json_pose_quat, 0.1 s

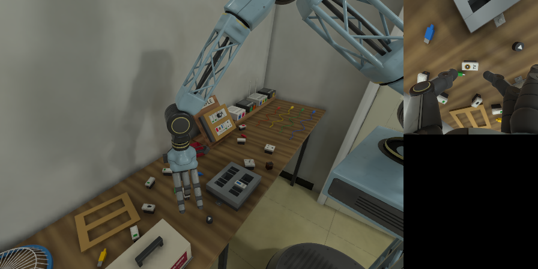R 556 416 877, 0 0 -100, -92 39 0, 57, tips 0 -42 176, 30 125 157, 0 39 178, -30 125 157. Camera 87 687 1431, 67 -52 -53, -62 -79 -2
{"arm": {"position": [0.556, 0.416, 0.877], "rotation": [0.002, 0.552, -0.834, -0.001], "gripper": 0.057, "thumb": [0.000, -0.042, 0.176], "index": [0.030, 0.125, 0.157], "middle": [0.000, 0.039, 0.178], "ring": [-0.030, 0.125, 0.157]}}

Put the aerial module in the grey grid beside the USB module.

{"arm": {"position": [0.556, 0.415, 0.860], "rotation": [0.002, 0.558, -0.830, 0.000], "thumb": [0.000, -0.041, 0.176], "middle": [0.000, 0.038, 0.178]}}
